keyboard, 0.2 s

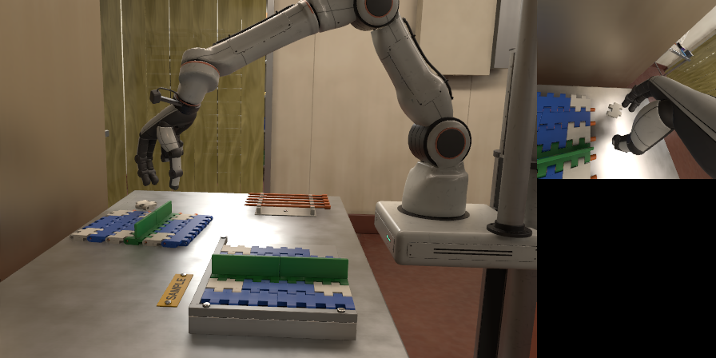R -257 238 1194, 3 100 -1, -74 3 67, 72, tips 21 19 176, 34 113 178, 9 113 178, -14 57 94, -30 56 85. Base. Camera 315, 0 19 98, 100 -2 0

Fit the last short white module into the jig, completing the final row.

> a24 f16 w25 e3 x1
